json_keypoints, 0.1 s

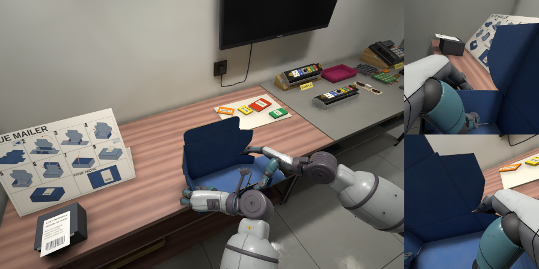R 628 -81 56, 17 82 -54, 98 -20 0, 119, tips 22 -23 146, 30 142 146, 7 139 149. L 650 140 39, 76 7 -64, -6 -98 -18, 14, tips 20 -42 151, 30 -77 152, 6 -76 152. Base. Camera 276 251 697, 67 -28 -69, -42 -91 -4
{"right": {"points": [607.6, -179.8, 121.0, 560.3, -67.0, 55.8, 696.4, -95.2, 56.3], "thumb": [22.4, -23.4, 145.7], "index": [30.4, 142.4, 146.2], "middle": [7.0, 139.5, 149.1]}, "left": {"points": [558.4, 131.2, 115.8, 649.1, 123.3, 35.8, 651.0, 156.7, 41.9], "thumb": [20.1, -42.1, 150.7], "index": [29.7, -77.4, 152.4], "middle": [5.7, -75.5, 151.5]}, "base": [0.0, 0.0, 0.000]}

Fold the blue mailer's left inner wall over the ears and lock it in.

{"right": {"points": [607.5, -178.0, 119.0, 561.1, -64.9, 53.6, 697.0, -94.1, 54.4], "thumb": [22.5, -21.2, 146.2], "index": [30.5, 139.9, 146.9], "middle": [6.7, 134.8, 150.1]}, "left": {"points": [560.0, 133.4, 110.9, 650.1, 132.2, 31.0, 651.1, 152.1, 34.4], "thumb": [25.0, -66.3, 142.5], "index": [29.7, -57.7, 146.1], "middle": [5.8, -71.4, 150.1]}}
